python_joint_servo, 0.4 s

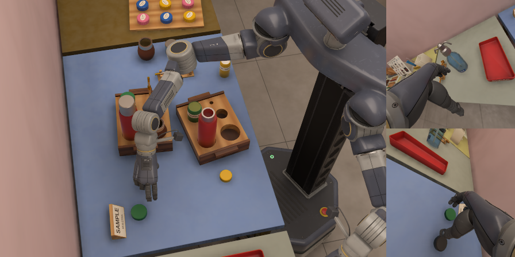R joints 28 78 -79 58 91 -59 -28, 641 -105 104, -1 1 -100, 61 79 0, 72, tips 15 3 125, 24 90 126, 7 90 126, -10 40 66, -21 40 59. L joints 65 68 -32 87 56 -103 -6, 486 462 262, 0 0 -100, -100 0 0, 96, tips 15 12 123, 21 -106 124, 4 -106 125, -13 -107 122, -28 -104 102. Torso joints 541. Base. Camera 1028 593 1657, -34 -43 -84, -80 60 1
right.servo_j([0.489, 1.357, -1.379, 1.010, 1.588, -1.036, -0.495])
right.gripper.move(0.072)
right.move_thumb(0.015, 0.003, 0.125)
right.move_index(0.024, 0.090, 0.126)
right.move_middle(0.007, 0.090, 0.126)
right.move_ring(-0.010, 0.040, 0.066)
right.move_little(-0.021, 0.040, 0.059)
left.servo_j([1.138, 1.189, -0.567, 1.518, 0.977, -1.797, -0.106])
left.gripper.move(0.096)
left.move_thumb(0.015, 0.012, 0.123)
left.move_index(0.021, -0.106, 0.124)
left.move_middle(0.004, -0.106, 0.125)
left.move_ring(-0.013, -0.107, 0.122)
left.move_little(-0.028, -0.104, 0.102)
torso.move(0.541)
base.move(0.000, 0.000, 0.000)

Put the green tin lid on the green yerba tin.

right.servo_j([0.251, 1.320, -1.355, 0.615, 1.539, -0.894, -0.486])
right.move_middle(0.007, 0.091, 0.126)
right.move_ring(-0.010, 0.040, 0.065)
left.servo_j([1.138, 1.189, -0.566, 1.520, 0.978, -1.798, -0.105])
